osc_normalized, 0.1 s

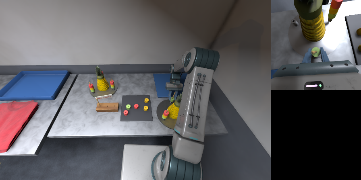R 511 -109 58, -50 -1 -86, -1 100 -1, 29. Base. Camera 2 153 716, 66 3 -75, 4 -100 0

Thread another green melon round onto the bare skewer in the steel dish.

[0.000, 0.000, 0.000, 0.000, 0.000, 0.000, 0.62, 0.000, 0.000, 0.000]
